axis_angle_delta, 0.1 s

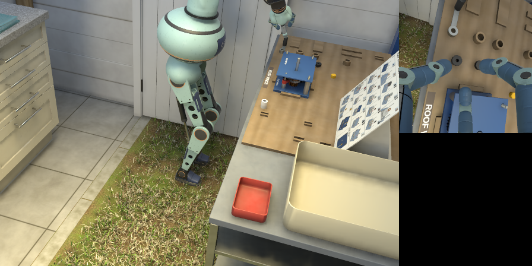R 374 -93 1022, 22 59 -78, 96 -26 7, 40, tips 0 -28 146, 24 14 147, -24 14 146. Base. Camera 460 -1946 1755, -18 79 -59, 96 27 8

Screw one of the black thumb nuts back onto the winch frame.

position: 1.8 1.4 -1.8; rotation: -0.59 -0.19 0.78 24.2; gripper: 4.0; thumb: 0.0 -0.1 0.0; index: 0.0 0.0 0.0; middle: 0.0 0.1 0.1
base: 0.0 0.0 0.0
